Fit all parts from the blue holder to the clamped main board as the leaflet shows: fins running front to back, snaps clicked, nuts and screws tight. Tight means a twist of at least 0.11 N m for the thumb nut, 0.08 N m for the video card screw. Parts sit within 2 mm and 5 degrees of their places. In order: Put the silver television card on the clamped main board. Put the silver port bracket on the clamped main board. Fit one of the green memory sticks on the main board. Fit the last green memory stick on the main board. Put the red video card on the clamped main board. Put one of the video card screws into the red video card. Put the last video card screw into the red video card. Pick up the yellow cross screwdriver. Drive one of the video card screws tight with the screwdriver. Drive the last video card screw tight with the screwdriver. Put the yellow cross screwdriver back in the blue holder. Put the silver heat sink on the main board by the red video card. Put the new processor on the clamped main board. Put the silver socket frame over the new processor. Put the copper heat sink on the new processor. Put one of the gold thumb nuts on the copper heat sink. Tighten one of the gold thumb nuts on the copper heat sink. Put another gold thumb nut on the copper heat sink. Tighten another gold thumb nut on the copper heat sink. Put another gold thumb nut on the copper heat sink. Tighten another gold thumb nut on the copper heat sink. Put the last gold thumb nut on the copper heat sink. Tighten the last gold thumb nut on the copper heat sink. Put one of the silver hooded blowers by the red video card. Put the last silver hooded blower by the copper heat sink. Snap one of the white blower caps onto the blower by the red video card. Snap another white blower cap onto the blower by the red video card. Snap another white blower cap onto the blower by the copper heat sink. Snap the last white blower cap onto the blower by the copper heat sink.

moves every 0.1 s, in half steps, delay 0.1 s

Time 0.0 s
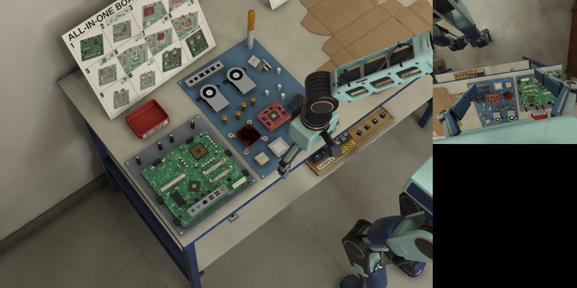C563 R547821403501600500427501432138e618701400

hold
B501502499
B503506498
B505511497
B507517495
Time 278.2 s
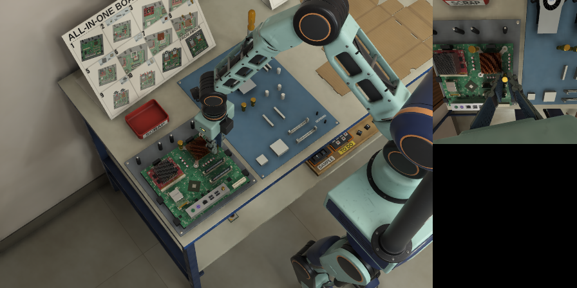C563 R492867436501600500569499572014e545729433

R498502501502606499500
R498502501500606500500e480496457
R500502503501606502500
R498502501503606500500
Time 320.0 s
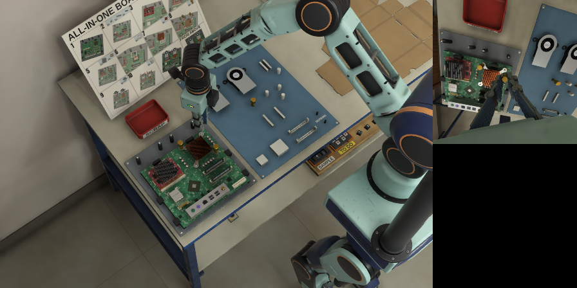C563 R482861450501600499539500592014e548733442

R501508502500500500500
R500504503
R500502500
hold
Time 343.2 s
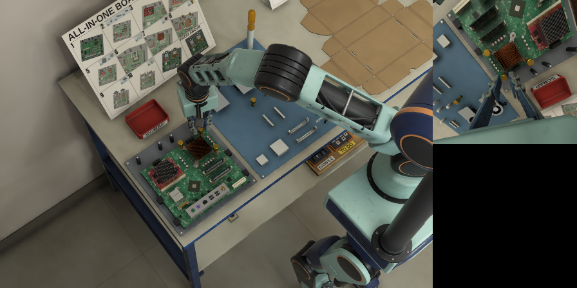C563 R482868450501600502410502457023e526737406

R500500500499392498500
R500500500499394498500
R499500498499394498500e513496530
R500500500499394498500
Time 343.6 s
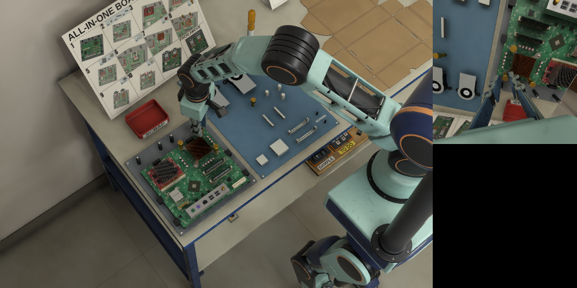C563 R481868450501600501471502404023e530735415

R502500499499392498500
R502500499499392498500
R500500500499392498500
R499500498499392498500
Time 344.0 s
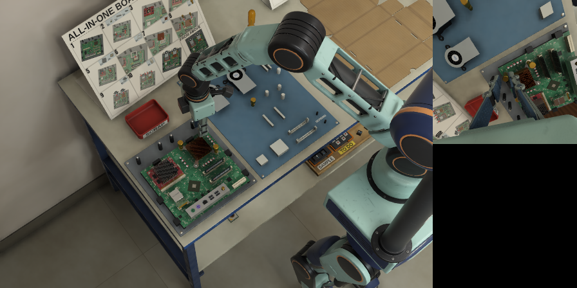C563 R482868450501600501550500413023e534734422

R502500499500394500500
R502500499500392500500
R500500500499394498500e515504529
R500502500499392498500
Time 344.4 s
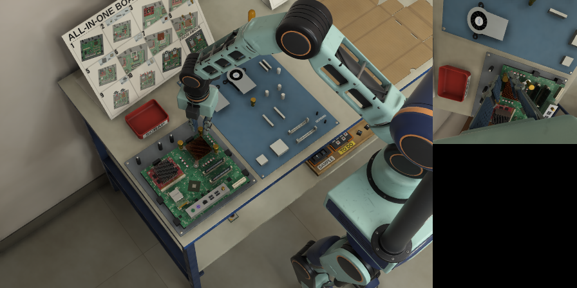C563 R482867450501600501597500478023e538734430

R500502497500394500500
R502500499500394500500
R500500500499394498500
R500500500499394498500
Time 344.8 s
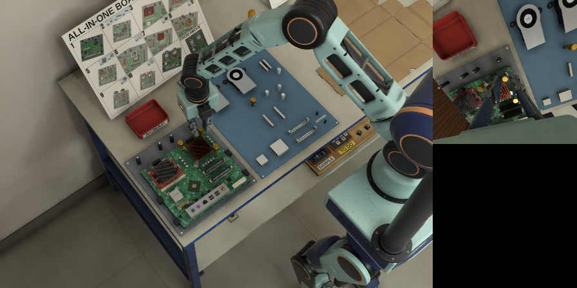C563 R482868450501600502582498557023e542736437

R500500500499400498500
R502500499500438500500
hold
R500500500498498501500
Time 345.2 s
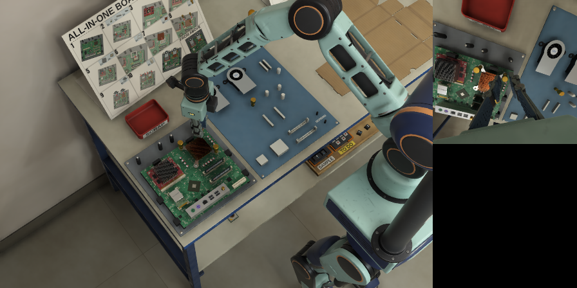C563 R482868450501600502529498596023e545739444

R500500500500500500477
hold
hold
hold
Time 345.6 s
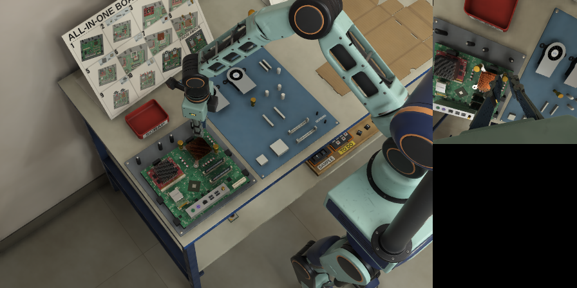C563 R482868450501600502528498596016e545739444

hold
hold
hold
hold
R500498500498546501500
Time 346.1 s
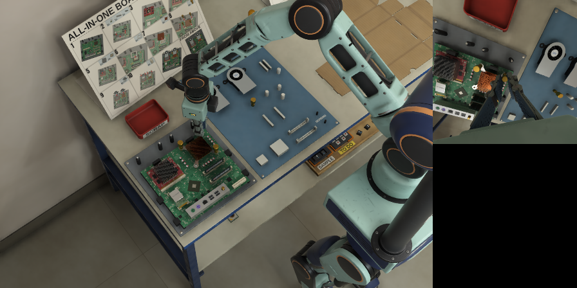C563 R482868450501600502528498596014e545739444

R500498500498592501500
R500498500500608500500
R500498500500608500500
R498498501503608500500
